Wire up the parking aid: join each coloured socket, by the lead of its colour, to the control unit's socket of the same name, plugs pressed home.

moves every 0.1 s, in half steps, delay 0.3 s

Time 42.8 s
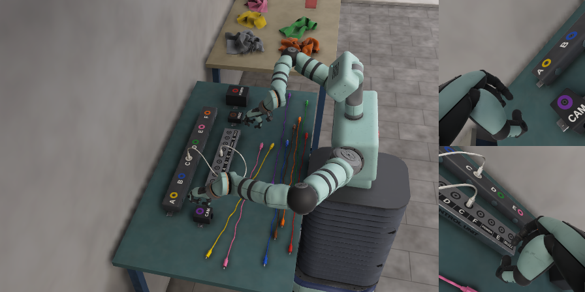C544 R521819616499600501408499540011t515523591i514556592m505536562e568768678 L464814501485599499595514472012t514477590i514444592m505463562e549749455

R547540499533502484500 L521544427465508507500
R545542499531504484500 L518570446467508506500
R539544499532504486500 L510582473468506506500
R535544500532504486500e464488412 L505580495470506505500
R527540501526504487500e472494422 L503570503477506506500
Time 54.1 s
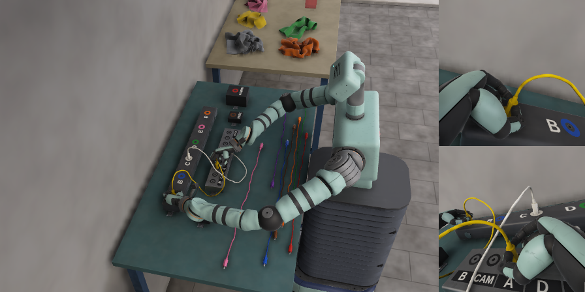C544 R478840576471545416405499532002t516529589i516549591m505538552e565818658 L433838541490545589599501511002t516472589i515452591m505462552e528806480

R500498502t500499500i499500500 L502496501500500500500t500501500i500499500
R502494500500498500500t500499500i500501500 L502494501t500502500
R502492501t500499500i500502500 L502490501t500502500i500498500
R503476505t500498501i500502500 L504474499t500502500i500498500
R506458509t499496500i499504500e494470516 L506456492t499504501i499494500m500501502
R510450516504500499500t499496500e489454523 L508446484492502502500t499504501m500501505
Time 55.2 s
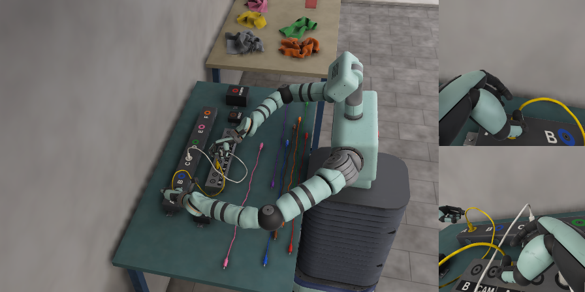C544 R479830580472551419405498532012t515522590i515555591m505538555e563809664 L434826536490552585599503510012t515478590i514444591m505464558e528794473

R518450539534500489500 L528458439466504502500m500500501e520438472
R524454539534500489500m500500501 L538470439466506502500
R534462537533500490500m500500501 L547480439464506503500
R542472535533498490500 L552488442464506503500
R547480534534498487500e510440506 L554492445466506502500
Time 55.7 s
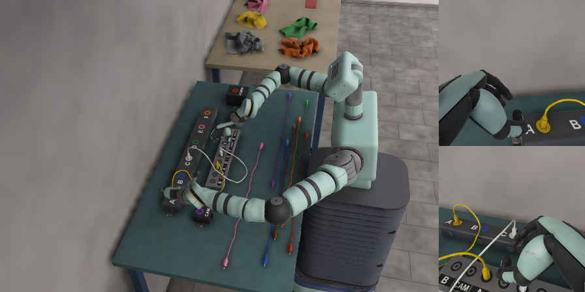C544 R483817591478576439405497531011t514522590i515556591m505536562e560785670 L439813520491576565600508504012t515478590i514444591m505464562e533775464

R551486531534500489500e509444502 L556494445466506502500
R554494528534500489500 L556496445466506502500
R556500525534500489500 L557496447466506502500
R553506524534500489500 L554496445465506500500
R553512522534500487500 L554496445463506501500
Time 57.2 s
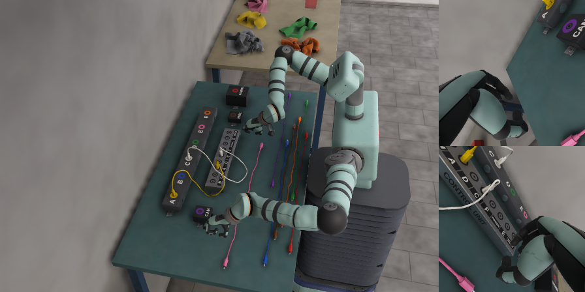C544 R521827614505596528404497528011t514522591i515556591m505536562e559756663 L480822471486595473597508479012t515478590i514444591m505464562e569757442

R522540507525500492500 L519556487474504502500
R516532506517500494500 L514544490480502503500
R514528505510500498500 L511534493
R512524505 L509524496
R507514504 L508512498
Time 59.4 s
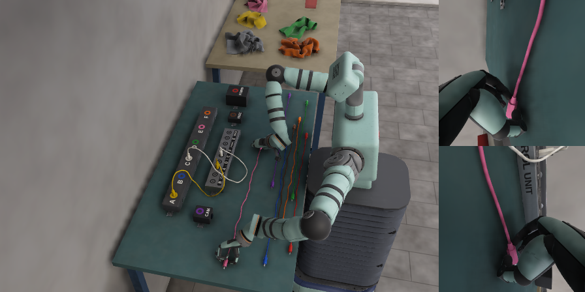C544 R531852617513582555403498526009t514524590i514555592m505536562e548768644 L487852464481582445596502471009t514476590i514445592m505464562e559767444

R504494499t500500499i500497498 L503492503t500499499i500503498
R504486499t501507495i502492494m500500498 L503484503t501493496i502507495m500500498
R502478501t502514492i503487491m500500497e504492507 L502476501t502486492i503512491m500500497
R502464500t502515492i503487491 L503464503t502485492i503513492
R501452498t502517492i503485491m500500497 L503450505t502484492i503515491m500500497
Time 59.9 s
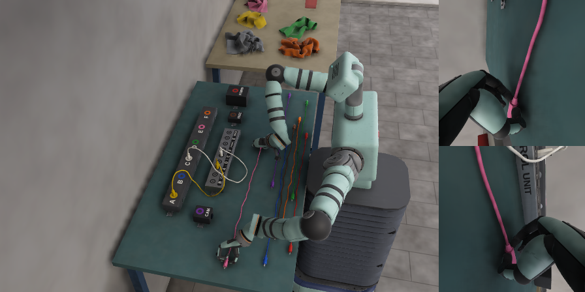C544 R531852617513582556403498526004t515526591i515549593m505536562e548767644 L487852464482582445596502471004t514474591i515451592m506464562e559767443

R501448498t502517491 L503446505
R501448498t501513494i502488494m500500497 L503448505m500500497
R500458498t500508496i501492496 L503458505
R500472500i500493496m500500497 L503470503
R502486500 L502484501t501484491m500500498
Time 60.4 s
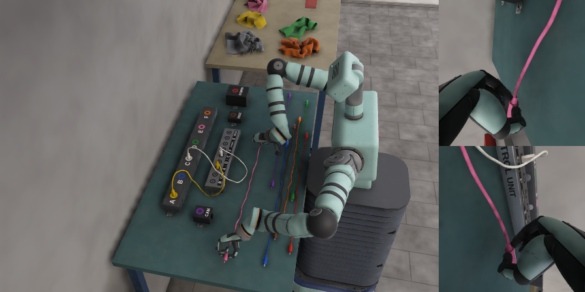C544 R530842617513582555403498526003t515527590i515549592m505536558e550760645 L487842465481582445596502471003t515473590i515451591m506464558e564762442

Rm500500498 L502492501
hold
Lm500499498
Rm500501499
hold
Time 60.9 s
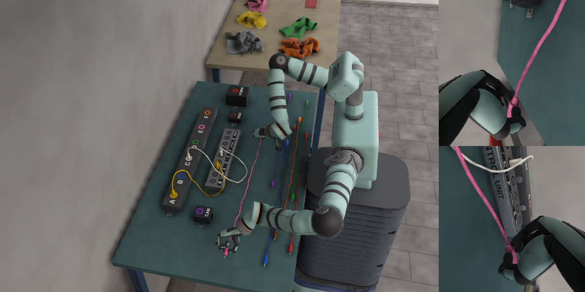C544 R530836616513582555403498526003t514527590i515549592m505537555e551754645 L487836465482582445596502471003t515473590i515451591m506463555e566760442

hold
hold
hold
hold
hold
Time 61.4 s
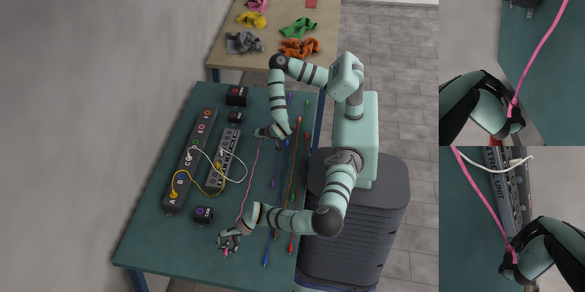C544 R530836616513582556403498526004t514527590i515549592m505537553e551754645 L487836465482582445596502471004t515473590i515451592m506463553e566760442

B499497500
B496487501
B491473502
B487463503
L510486514 B487463503
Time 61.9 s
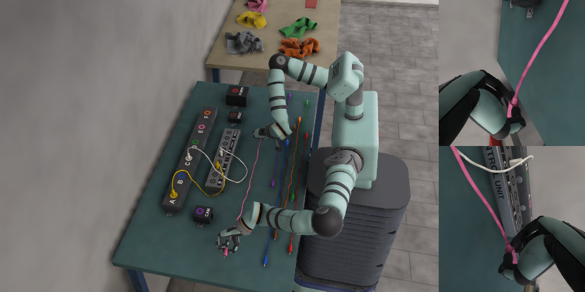C544 R530836616513582556403498526004t514527590i515549592m505537553e551754646 L487836465482582445596502471004t515473590i515451592m506463553e567760442

B491472502
hold
hold
hold
hold
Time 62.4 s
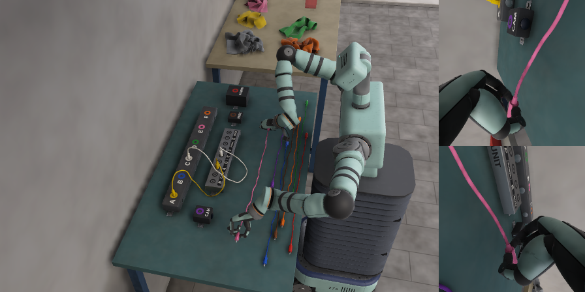C544 R541836633512583555403497525004t514527590i515549592m505537553e560754660 L499834481481581444596503472004t515473590i515451592m506463553e577760456

hold
hold
R506496509
hold
Rt502508497
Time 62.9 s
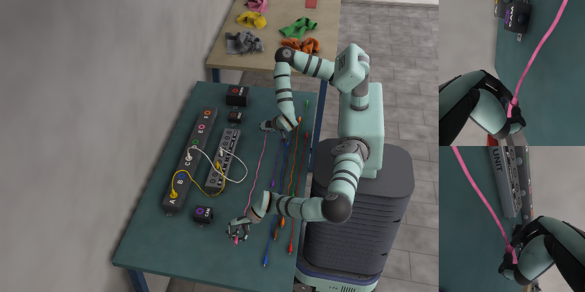C544 R539836630512582556403498525004t514527590i515549592m505537553e560754660 L497837478482582445596502472004t515473590i515451592m506463553e577760456

hold
hold
hold
hold
hold
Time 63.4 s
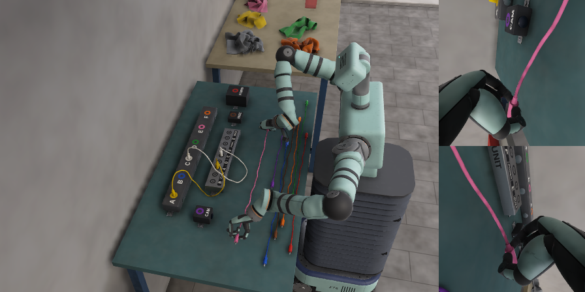C544 R539836630512582556403498525004t515527590i515549592m505537553e560754660 L498836479482582445596502472004t515473590i515451592m506463553e577760457

hold
R496484499496500501500 L505492521504500499500
R488470501491502504500 L511484545510500498500
R482460502483502508500 L515478564516498496500
R476452504480504509500 L517476578519498495500
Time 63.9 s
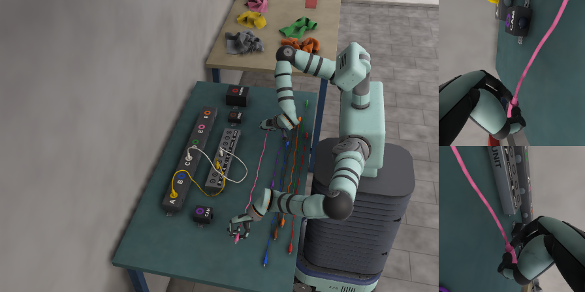C544 R539836631512582556403498525004t515527590i515549592m505537553e560754660 L498836479482582445596502472004t515473590i515451592m506463553e577760457

R470448505476504510500 L517474588523500494500
R466446504474504512500 L518472592525500494500
R464448504474504512500 L518472592525498494500
R462452505474504512500 L516474595527498493500
R457456508474504512500 L515474595528498495500
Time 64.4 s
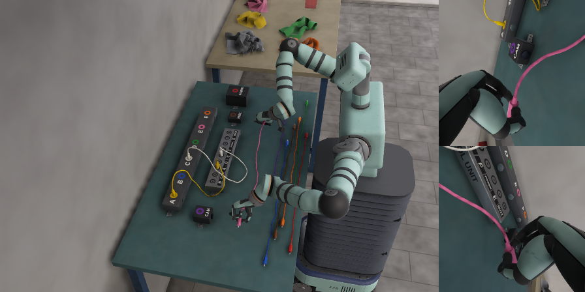C544 R533825630508591541404495528004t515527590i515549592m505537553e566750670 L501831498486590458596503473004t515473590i515451592m506463553e574760458

R453462509474504512500 L513476596526500496500
R449470512472504513500t501508496i502492495 L513476596525500494500e453502528
R446476515472504513500t501510495i502490494e510534535 L513476596527498493500e452500532
R444484515474504512500t501512494i502489493 L511478596527498493500e451500536
R445492517475504514500t501513493i502487492 L511478596527500493500
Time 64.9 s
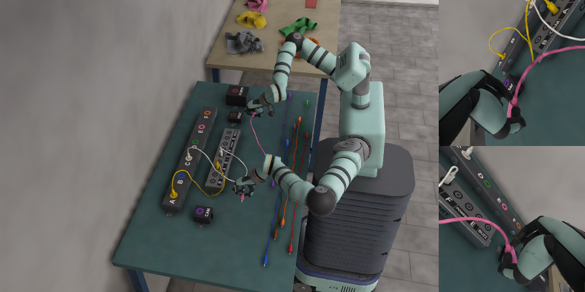C544 R520813631499598518406493533004t515527590i515549592m505537553e572750681 L505825524491598482597505476004t515473590i515451592m506463553e564761463

R443494518473504515500t501515492i503486491 L510476594525500494500
R445496517472502513500t502516491i503485490 L512478594526498496500
R445498517474502512500 L513478596528498495500
R445500517474504512500i503485490 L513478596527500493500
R445500517472504513500 L512478594527500493500
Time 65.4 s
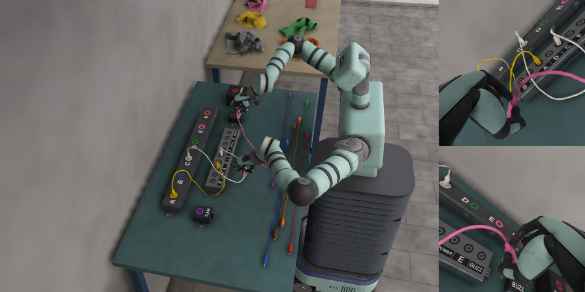C544 R504810634487599493409491539003t515528590i517549592m505537553e575759689 L508820551497600506597504478004t515473590i515451592m506463553e551761473

R442500516473504515500 L510478594528500495500
R442500516473504515500 L510478594528498495500
R444500515472504513500 L508480595525498494500e463512562
R444500515474504512500 L498482595526500496500e467514561
R444502513474504512500 L485486592528500495500
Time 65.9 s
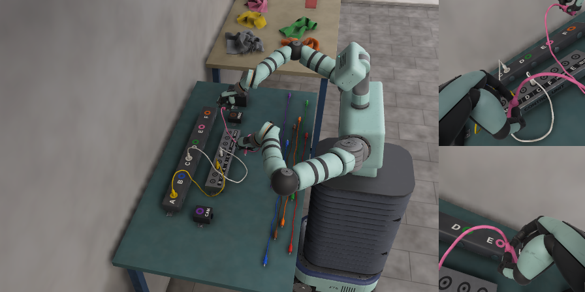C544 R489810638477593471411492544003t516527590i516549592m505537553e575768691 L510815576502596528598504480004t515473590i515451592m506463553e539764486

R444506513472504513500 L468490588528498495500
R444512513472506513500 L454494583528498495500
R449524512474506512500e482538476 L444498577528498495500
R457536508474504512500e484542475 L439506572528498495500
R470546505474504512500e489550478 L443528563528498495500
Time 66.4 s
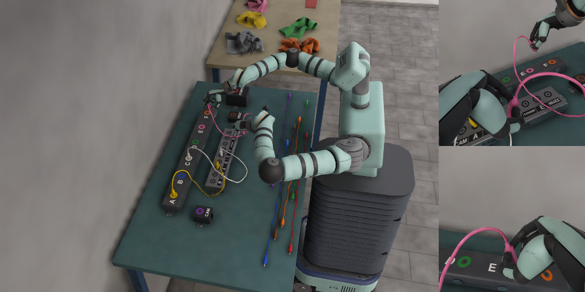C544 R470810642465578448413494549003t516528590i516549592m505537553e572777689 L507810606507584553598503482004t515473590i515451592m506463553e530770504

R484552502474504512500 L453550552526498496500
R496546499480504511500t501514492i503486491m500500499 L471566532524498496500
R501538498485502508500t500510495i502490494 L486574510522498497500
R503536495t500507497i502493496 L496568499515498501500
R503536497498502500500i501493496 L501556496508498500500
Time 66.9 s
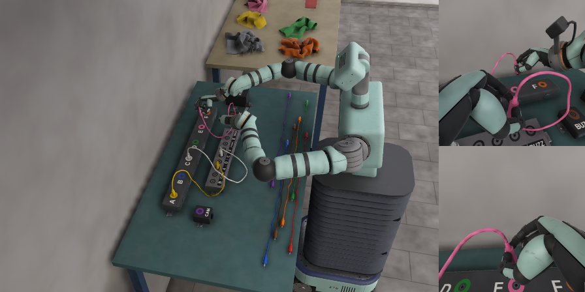C544 R459821645455559433416498554003t516528590i516549592m505537553e569789684 L492816626511568572599501484004t515473590i515451592m506463553e527784518

R505530497 L501540498
R505522497i500492496 L501528498e503516505
R505510497 L502514500
Rt501508496 L501502498
Rt501509496i502491495
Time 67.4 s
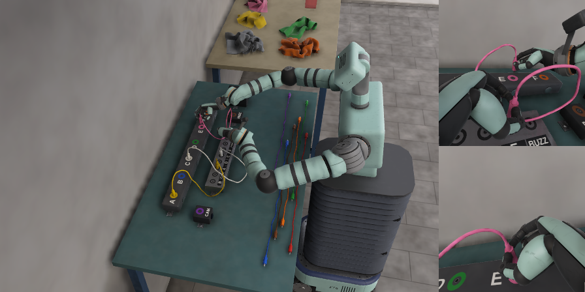C544 R458831645453553430417499555003t515527590i516549592m506537552e570797682 L490833628512559580599500485004t515473590i515451592m506463553e531802519

hold
hold
hold
hold
R505496495t501510495i500490494 L503498497
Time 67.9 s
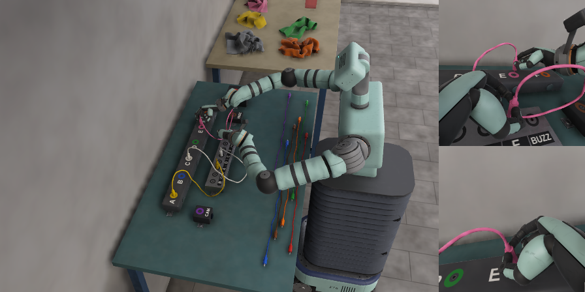C544 R458833645452553430417499555003t515527590i516549592m506537552e570799682 L490835628512559580599501485004t515473590i515451592m506463553e531802519

R507494494
hold
hold
hold
hold
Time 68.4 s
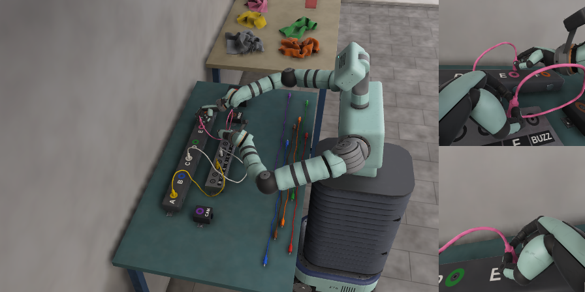C544 R459833645453553430417499555003t515527590i515549592m506537552e570799682 L490835628512559580599501485004t515473590i515451592m506463553e531802518

R503500497493500506500 L502500501503500503500
R504502499488500511500 L503504503505500505500
R504504499491500513500 L502508501
R504506499492500510500 L502508501502500501500
R504508499 L502508500
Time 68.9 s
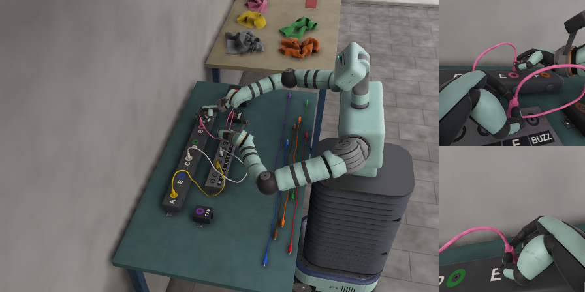C544 R459833645451549428417498555003t515527590i515549592m506537552e570800682 L490835628511559580599502485004t515473590i515451592m506463553e531803519

R506508499 L502508500504500501500
R505506497502500500500 L502506500516500498500
R503506497504500499500t501511495i502489494 L502508500526500496500
R503506497t501513494i503488493 L501508498520500497500
R503506497501500498500t501514493i503486491
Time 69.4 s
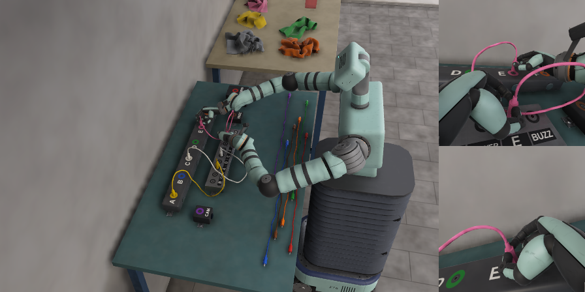C544 R458835645449543426417496556003t515527590i515549592m506537552e571804681 L490838629510555583599504485003t515473590i515452591m506463553e533808519

Rt501516492i504485490
R504506499 L500504500
hold
hold
L502504500
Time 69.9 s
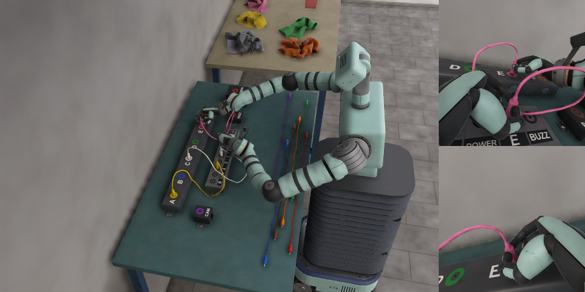C544 R458836645449544426417496555003t516528590i515549592m506537552e571804680 L490838629511545588599504485003t515472590i515451591m506463553e536815518

hold
hold
hold
hold
hold
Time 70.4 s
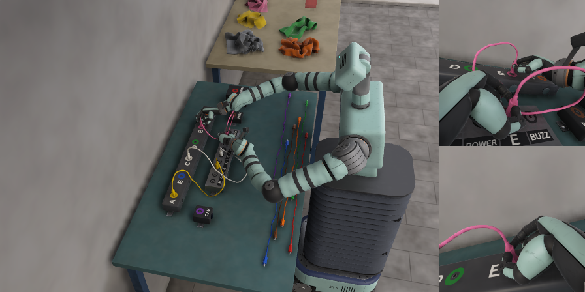C544 R458836645449545426417496555003t516528590i515549592m506537552e571804680 L490839629511545588599504485003t516472590i515451591m506463553e536815518

hold
R504506499t501516491i504484489 L502504500
R504508501 L502506501t500484491i503516490
R504512499i504483489 L502512501t502483491i504517489
R504518499 L502516501
R502522500 L500520500
R502522500 L500522500
R502518500
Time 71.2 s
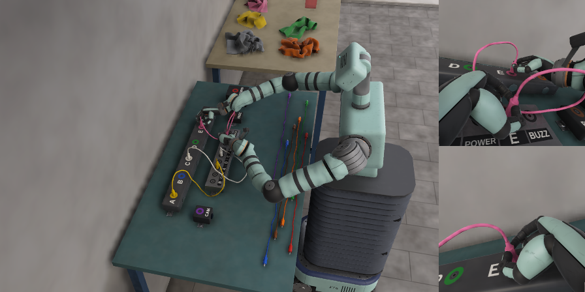C544 R459836645449544426417496555002t517528590i515549592m506537552e571804680 L491839629511545589599504485002t516472589i516451591m506463553e536815519

L500516498
hold
hold
R504504499500500500500t500512494i503487492 L502504500500500500500t499484492
R503498497t500504499i501495498 L502498500t499489495i503512492m500500502
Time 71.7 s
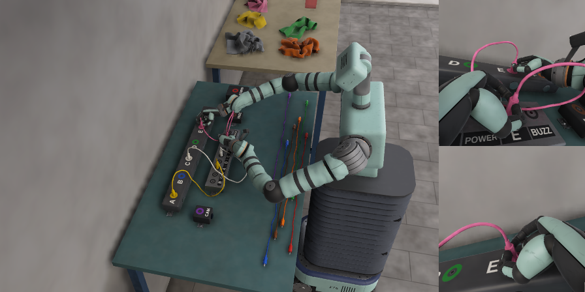C544 R459838645449544426417496555002t518529589i515549592m506537552e570804679 L491841629511545589599505485002t518471589i515451592m506463553e537817519

R503496497498500500500t500499500i500501500 L502496500500500500500t497499500i500501498m500501506
R503494497t500499500 L501492498t497506502i499493500
R506480499t500498500i500502500 L502476493t497507502i499492500m500500505
R509464502t500498501i500502500 L501454487498500500500i499493500m500500505
R513452509504500499500t499495500i499506499m500500502 L502436475492500502500i500497500e477438473
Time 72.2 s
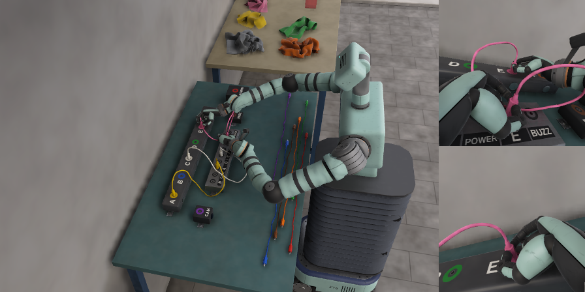C544 R459838645449544426417496555004t518527589i515550592m506537552e571805680 L491841629511545588599505485003t516472589i515450591m506463557e537817519

R518450514510498498500t498496500m500499505 L500428459484500504500t500500499i500500501e471412464
R524446521515498494500t498498501m500498506 L498422447479500505500i500501500
R527446528520498489500t498500501i500501500m500499506e508434535 L495422437474500504500
R531444536524496488500m500500505e513422536 L498430424472502505500
R538444538526496488500e519428535 L504442415472502505500
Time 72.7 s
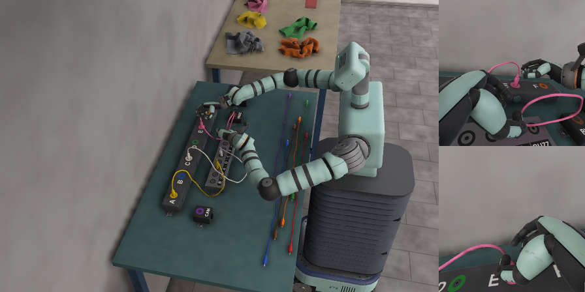C544 R461828648450548428416494555012t516522590i514556591m505537556e573801685 L490826622510553584599506485012t514478590i514443592m506464562e532805512

R550452527528496487500e527440535 L513462408472500505500
R563460514528496487500 L522478404472500505500
R569472496526496488500 L524488402470502503500
R572484481526496488500m500500501 L526494401470502503500
R571492471528496487500 L526498403470500505500
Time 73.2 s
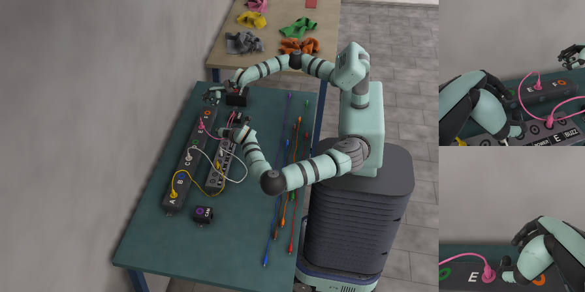C544 R471815657458569441414491551011t515522591i514557591m505536562e579783696 L491813599506572569598507484011t514478590i514444591m506464563e533778496

R572494464528496487500 L526500403472500505500
R572496464528496487500e504484501 L526502403472500505500e548464450
R570496465527496485500e504468499 L526506403470500505500
R570496465525496486500e496462493 L524508404470500505500
R569498463526496488500e494468491 L525514406470502503500
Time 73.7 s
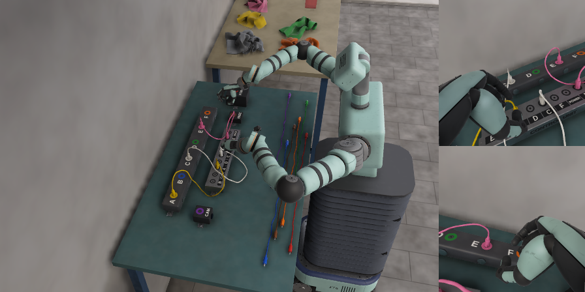C544 R491812652468586460412488546011t515522591i514557591m505536562e587774702 L497812572503588548598507482011t514478590i514444591m506464563e544766479

R569502463528496487500 L525518406470502503500
R570504465527496485500 L525518406472500505500
R570510465527496485500 L527520405472500505500
R569512463526496488500 L527518407470500505500
R567518463525496486500 L525518408470500505500
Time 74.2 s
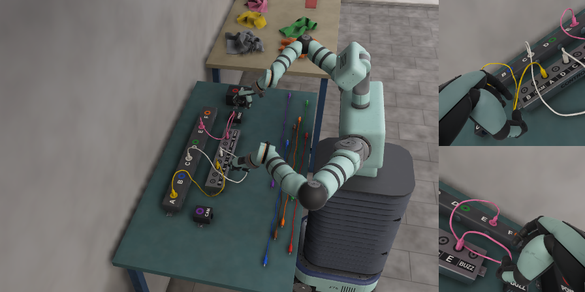C544 R510813644479596483409488540011t515522591i514557591m505536562e587766701 L504816545498597522598507480011t514478590i514444591m506464563e559760466

R565524464527496485500 L523518406472500505500
R563528464528496487500 L521520407472500505500
R564530466526496488500 L519520407470498505500
R564532466525498486500 L519520409470498505500
R564532468527498485500 L519520409470500505500
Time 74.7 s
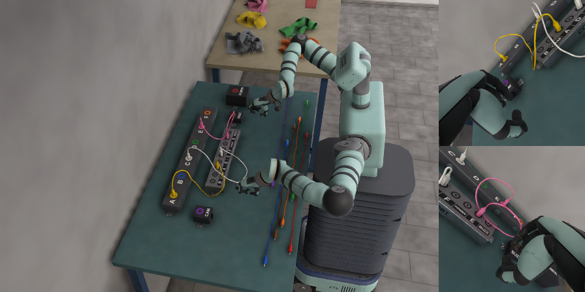C544 R529818635491599508406489534011t515522591i514557591m505536563e580760694 L510822518493600496597506478011t514478590i514444591m506464563e577757457

R564532468528496487500 L523518408470500505500
R562532469526496488500 L527518407472500505500e547492497
R561536471526498488500 L530520411472500505500e545496498
R558540474526498488500 L531522414474498504500
R546540479524498488500 L529528423476498504500
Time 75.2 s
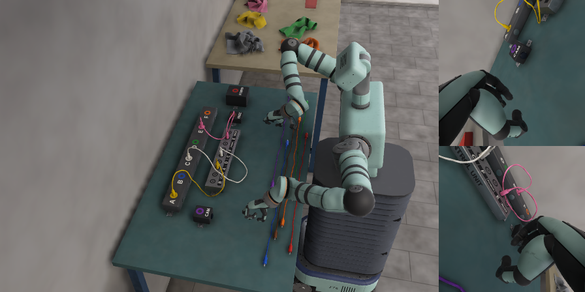C544 R546828627502594533404492528011t515522591i514557591m505536563e567754675 L515829491488595470597505477011t514478590i514444591m506464563e591754455

R537540481520498489500e482510408 L523536435476500504500
R528538487515498492500e488508425 L516540455481500505500
R519534491509498496500 L511540471486500503500
R514528497 L508534482492500500500
R510520500501500498500 L504524491
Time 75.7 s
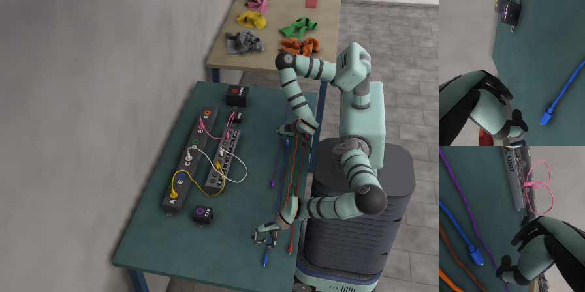C544 R559839621510584553403496525011t515522591i514557591m505536563e558753647 L522837469485585449597503476011t514478590i514444591m506464563e600752455

R506510501 L503512497
hold
hold
hold
hold
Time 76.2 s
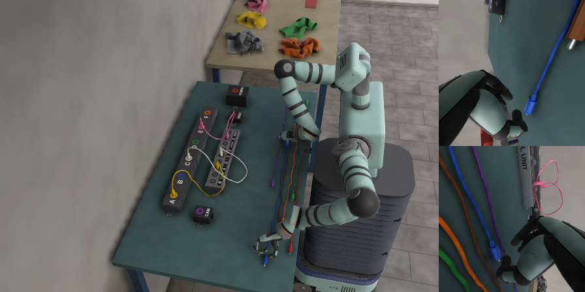C544 R561845620511582556403497524011t515522591i514557591m505536563e556757638 L523845464484582445597503476011t514478590i514444591m506464563e595755454

hold
R500498502 L501496504
R499500504
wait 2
R502514501500498500500 L505512503
R504528501500496500500 L507530504500502502500
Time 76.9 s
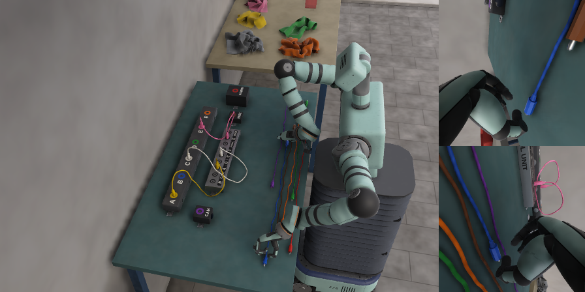C544 R561845621511582556403497524011t515522591i514557591m505536563e556758638 L523845465484582445597503476011t514478590i514444591m506464563e594755454

R502532501498496500500 L505534503
R502528501 L504528501498502500500
R502514501 L503514503
R502502501
Re499510504 L504498501t501500501
